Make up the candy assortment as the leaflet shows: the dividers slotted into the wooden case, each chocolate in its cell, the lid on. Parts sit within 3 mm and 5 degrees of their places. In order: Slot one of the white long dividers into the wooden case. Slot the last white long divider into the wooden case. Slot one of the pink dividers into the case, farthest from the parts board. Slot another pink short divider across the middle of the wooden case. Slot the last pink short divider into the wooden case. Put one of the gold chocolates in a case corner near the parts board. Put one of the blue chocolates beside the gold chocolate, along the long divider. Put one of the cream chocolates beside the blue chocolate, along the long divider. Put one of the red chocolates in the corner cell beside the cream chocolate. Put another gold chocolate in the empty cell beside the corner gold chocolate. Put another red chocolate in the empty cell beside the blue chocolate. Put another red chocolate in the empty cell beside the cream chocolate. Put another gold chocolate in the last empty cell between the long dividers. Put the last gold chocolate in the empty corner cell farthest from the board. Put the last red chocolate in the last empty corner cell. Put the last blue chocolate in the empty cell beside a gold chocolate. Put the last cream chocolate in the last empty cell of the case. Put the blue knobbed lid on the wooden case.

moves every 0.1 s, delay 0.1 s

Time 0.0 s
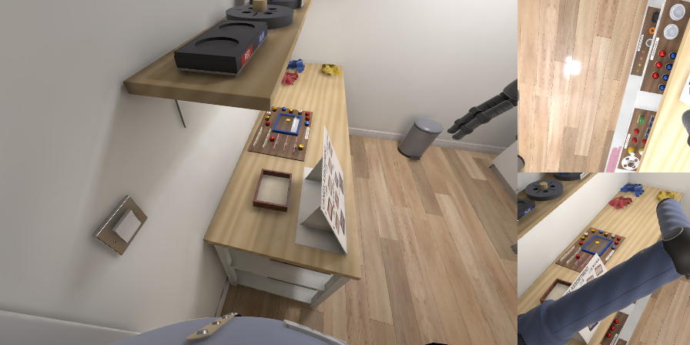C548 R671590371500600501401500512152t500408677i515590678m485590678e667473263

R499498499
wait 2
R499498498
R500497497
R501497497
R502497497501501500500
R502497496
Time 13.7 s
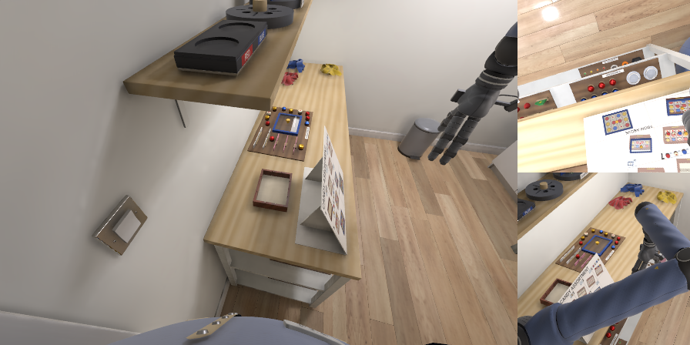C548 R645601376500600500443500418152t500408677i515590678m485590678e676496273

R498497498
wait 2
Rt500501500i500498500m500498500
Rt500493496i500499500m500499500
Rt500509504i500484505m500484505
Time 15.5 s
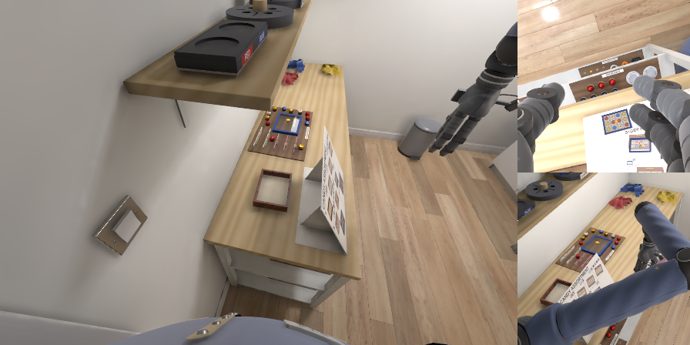C548 R645601375500600500443500418062t500451686i515535685m485535685e676496273

Rt500508498i500494498m500494498
Rt500507498i500495498m500495498
Rt500507498i500495498m500495498
Rt500508497i500495497m500495497
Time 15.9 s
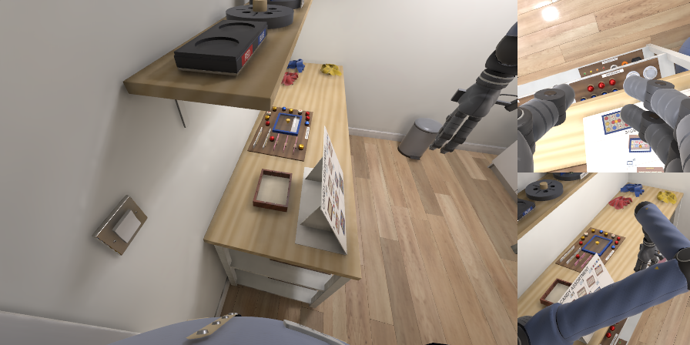C548 R645601375500600500443500418044t500461684i515527682m485527682e676496273

Rt500508497
Rt500507497i500496498m500496498
R498500500t500507496
R498503500t500507496e500506502
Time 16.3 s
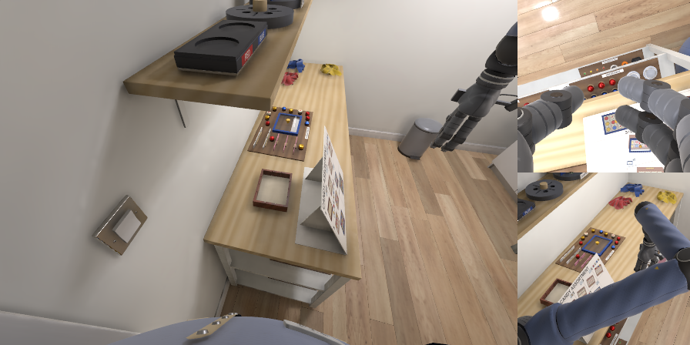C548 R645601375500600500443500418029t500470681i515522679m485522679e676496273

R498508499t500506497i500499499m500499499e500512501
R499514498e501518500
R499518499e501522501
R499522499e501525502
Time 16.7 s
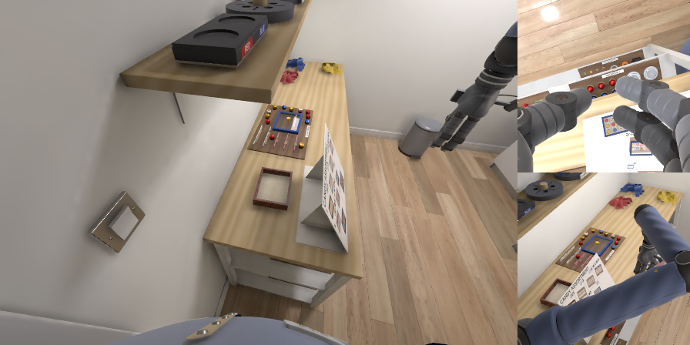C548 R645601376500600500443500418020t500478677i515520678m485520678e676495273

R499525499e501526502
R499522499e501524501
R498518499e501523501
R498517499e501522501
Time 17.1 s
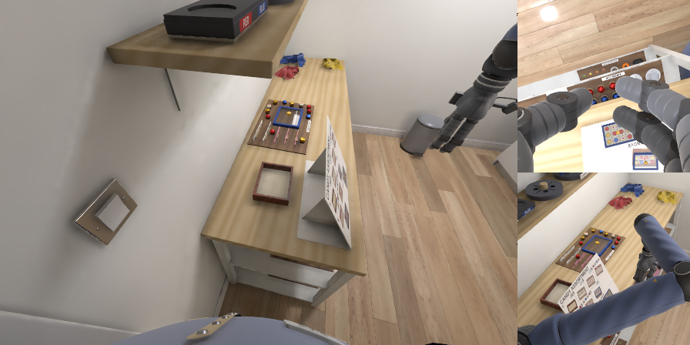C548 R645603376500600500443500418020t500478677i515520678m485520678e676496273

R498518499e500522501
R499518499e500522501
R499519499e501523501
R499518499e501522501
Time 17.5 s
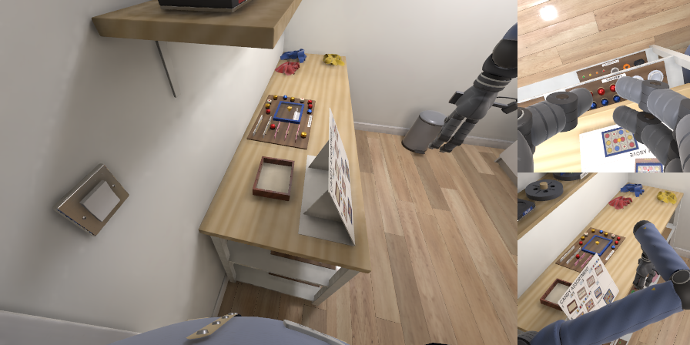C548 R645602376500600500443500418020t500478677i515520678m485520678e676496274

R499517499e500521501
R498517499e500522501
R498518499e501523501
R499519499e501523501
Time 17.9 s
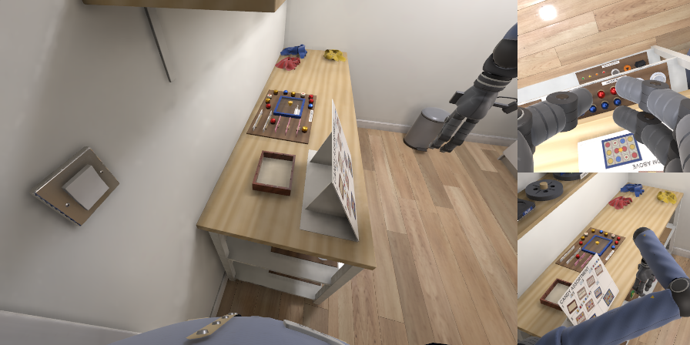C548 R645602376500600500443500418020t500478677i515520678m485520678e676496273

R499520499e501523501
R499518499e500522501
R499518499e500523501
R499519499e501524501
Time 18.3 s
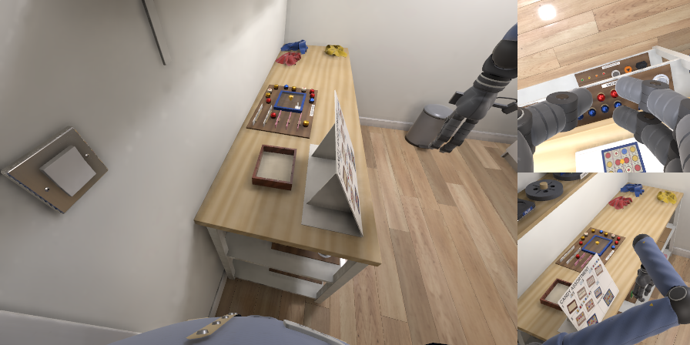C548 R645603376500600500443500418020t500478677i515520678m485520678e676496274

R499519499e501523501
R499516499e500521501
R498512499e499519500
R498506499e500513500
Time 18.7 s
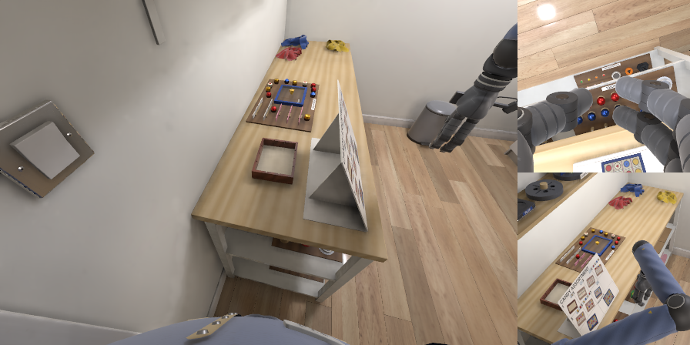C548 R645602376500600500443500418020t500478677i515520678m485520678e677496273

R499502499
hold
hold
hold
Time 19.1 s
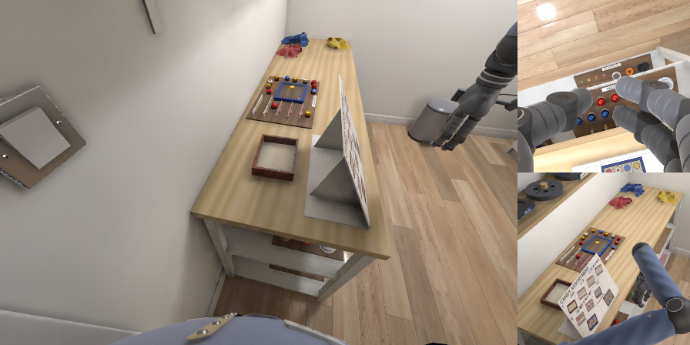C548 R645601376500600500443500418020t500478677i515520678m485520678e676495273

hold
hold
B499498501
B498494504
B498490506
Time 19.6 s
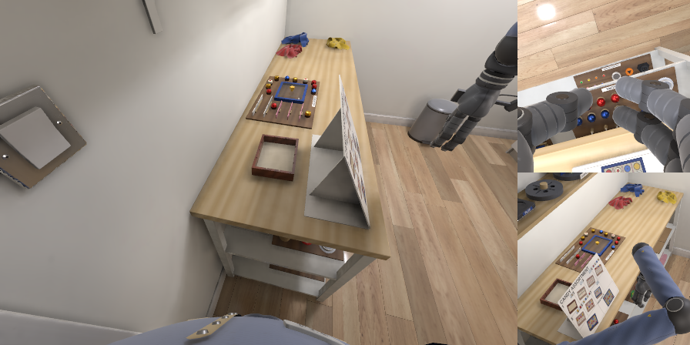C548 R645601376500600500443500418020t500478677i515520678m485520678e677495273

B497486508
B496482511
B495479513
B494475515
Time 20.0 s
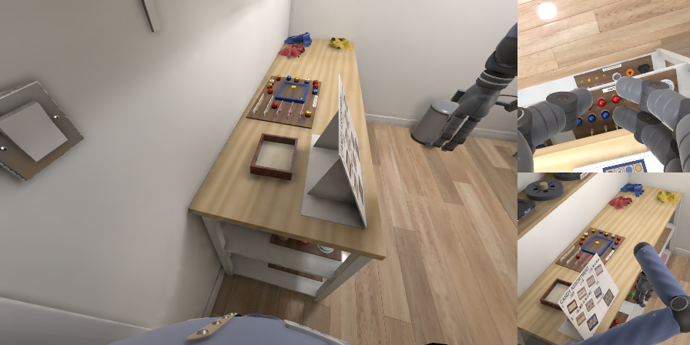C548 R646601376500600500443500418020t500478677i515520678m485520678e677496273

B493472518
B492469520
B491465521
R499498499 B491462523
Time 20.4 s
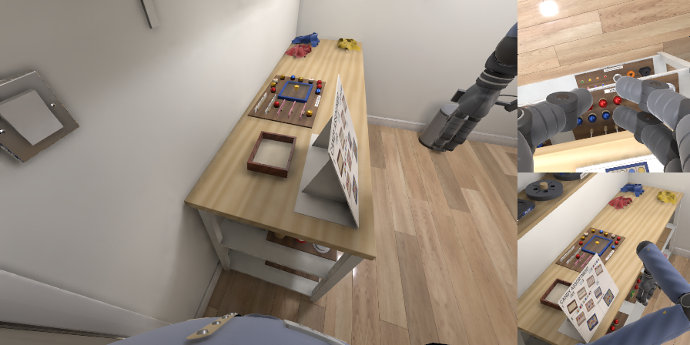C548 R646601376500600500443500418020t500478677i515520678m485520678e677496273

B491459525
B490457526
B489456527
B489453528
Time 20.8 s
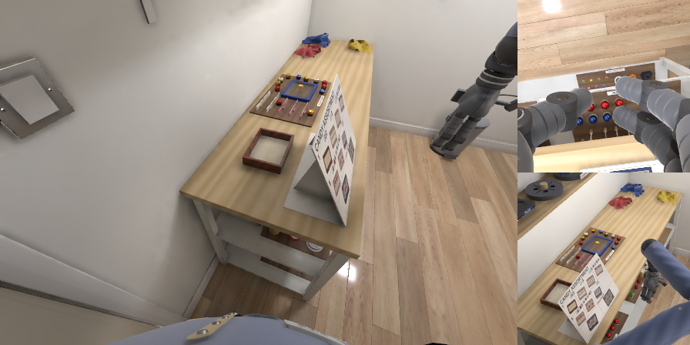C548 R646601376500600500443500418020t500478677i515520678m485520678e676496273

B489451530
B489451530
B488450531
B488448532
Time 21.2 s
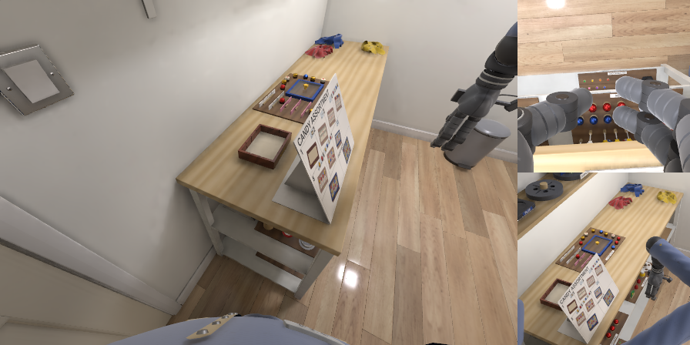C548 R645601376500600500443500418020t500478677i515520678m485520678e676496274

B488448531
B488448531
B488449532
B488449531
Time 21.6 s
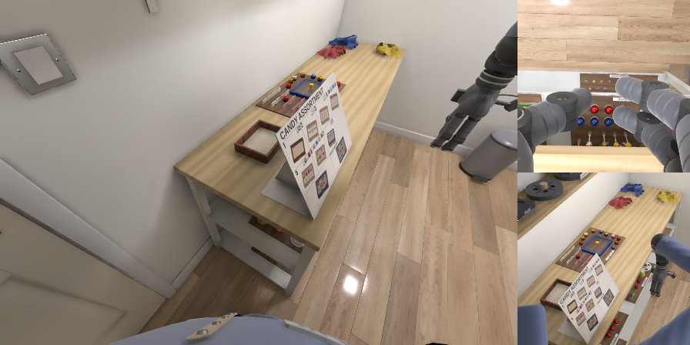C548 R645601376500600500443500418020t500478677i515520678m485520678e676495274

B489450530
B489451530
B489452529
B489455528
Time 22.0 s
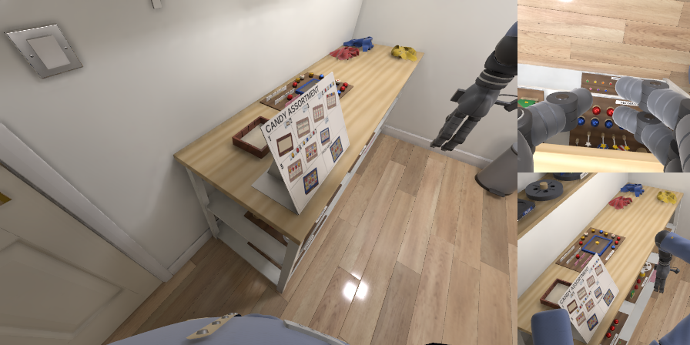C548 R645601376500600500443500418020t500478677i515520678m485520678e676495274

B490457527
B490459525
B491461523
B492464522
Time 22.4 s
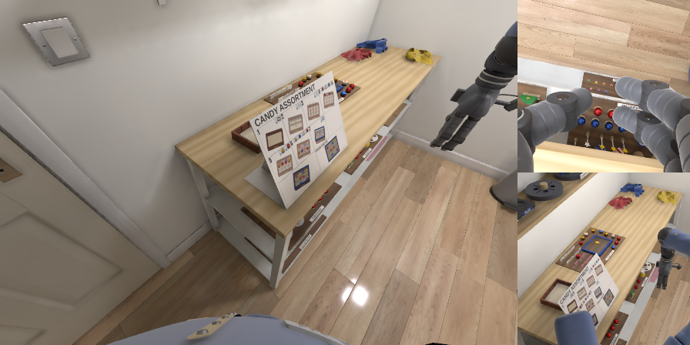C548 R645601376500600500443500418020t500478677i515520678m485520678e676495274

B492467520
B493470518
B494473516
B494477514
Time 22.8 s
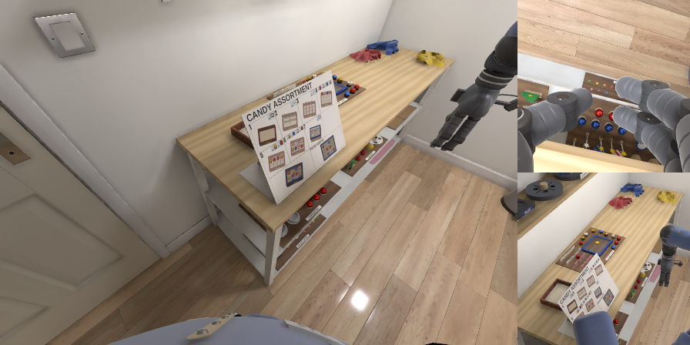C548 R645601376500600500443500418020t500478677i515520678m485520678e676495274

B495481512
B496485510
B497488507
B498492505
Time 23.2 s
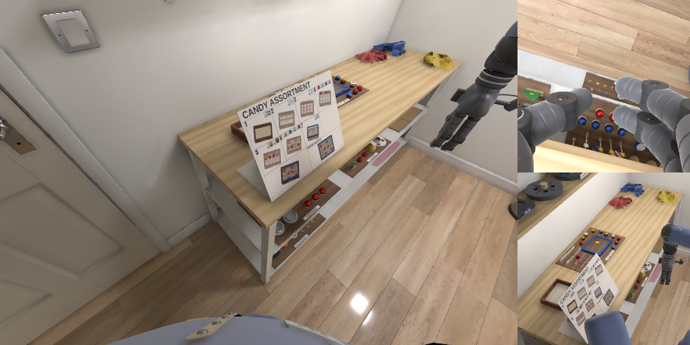C548 R645601376500600500443500418020t500478677i515520678m485520678e676495274

hold
B500498501
B501497502
B502493505
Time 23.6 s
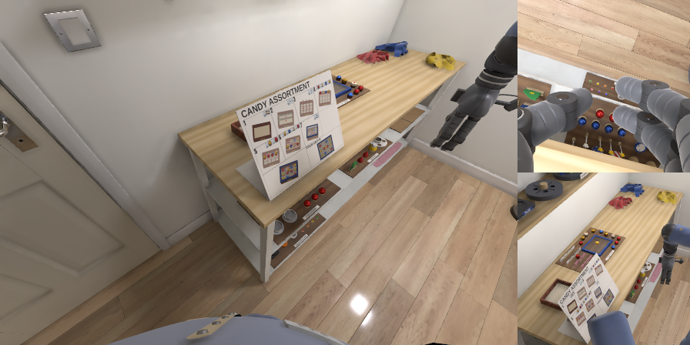C548 R645601376500600500443500418020t500478677i515520678m485520678e676495273

B504489507
B505486509
B505483511
B506480513
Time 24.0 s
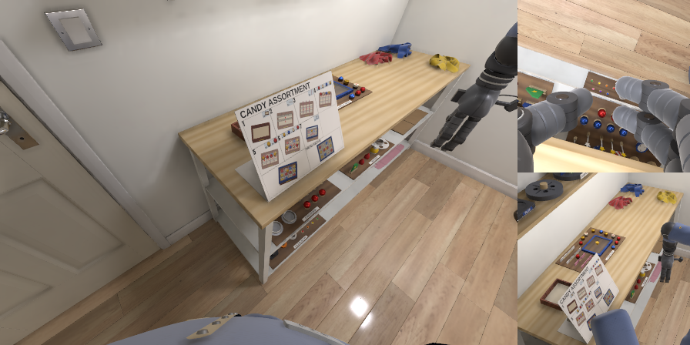C548 R646601376500600500443500418020t500478677i515520678m485520678e677496273

B508477515
B509474517
B510470519
B511467520
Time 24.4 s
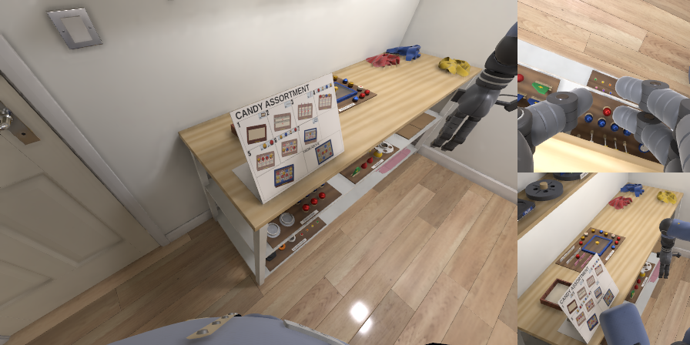C548 R646601376500600500443500418020t500478677i515520678m485520678e677496274

B511465522
B512463524
B513461525
B514459526
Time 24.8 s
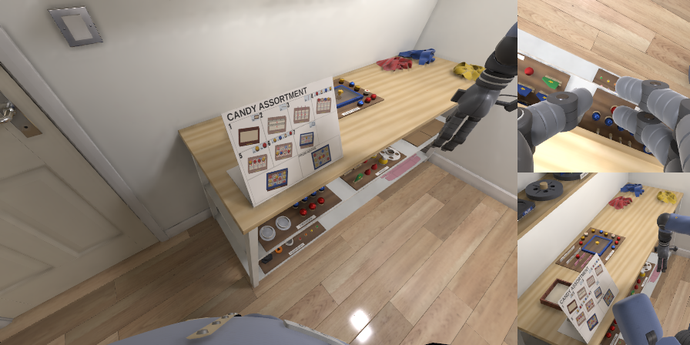C548 R646601376500600500443500418020t500478677i515520678m485520678e677496274

B515456528
B515454529
B516453530
B516452531
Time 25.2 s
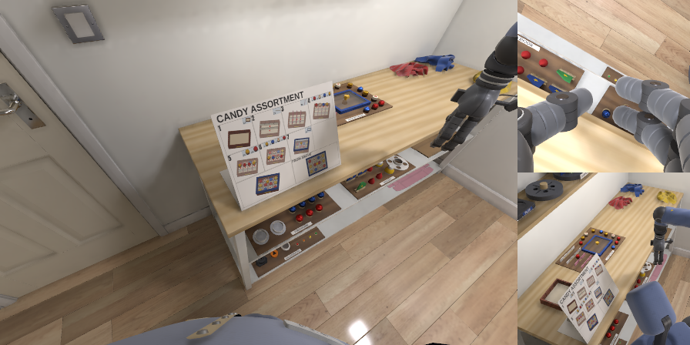C548 R646601376500600500443500418020t500478677i515520678m485520678e677495273

B517451531
B517450532
B517450533
B517449533
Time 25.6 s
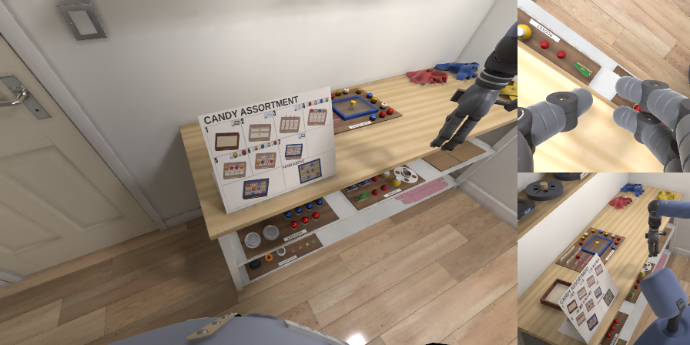C548 R645601376500600500443500418020t500478677i515520678m485520678e676495274

B518449532
B518448533
B518448533
B517450533
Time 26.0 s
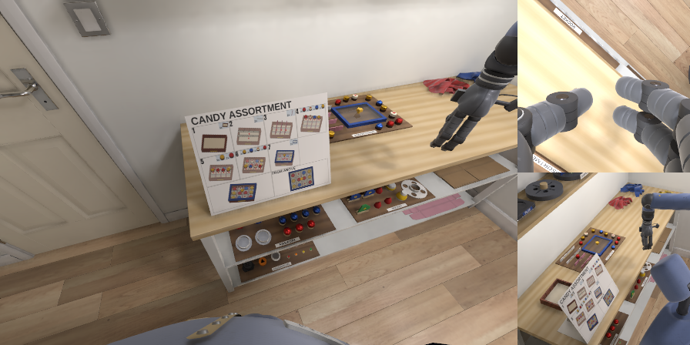C548 R645601376500600500443500418020t500478677i515520678m485520678e676495274

B517450532
B516451531
B516452531
B516454530
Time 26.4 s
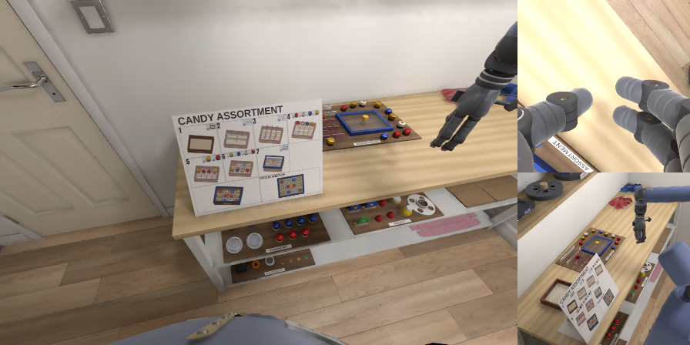C548 R645601376500600500443500418020t500478677i515520678m485520678e676495273

B516455529
B514457527
B514459526
B513461525
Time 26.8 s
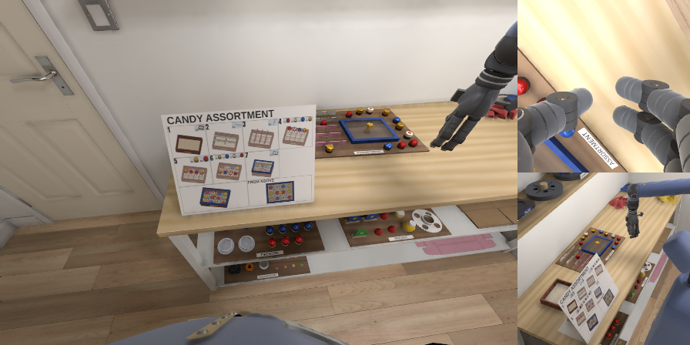C548 R645601376500600500443500418020t500478677i515520678m485520678e676495273

B512463524
B511466522
B511468520
B510471519
